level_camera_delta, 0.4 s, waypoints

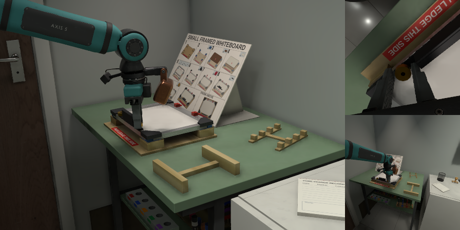R -117 390 1115, 2 100 1, 3 -1 100, 27. Base. Camera 1258, -1 32 95, 100 5 0

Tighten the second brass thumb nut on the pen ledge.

R500500500497375499500 B500500500
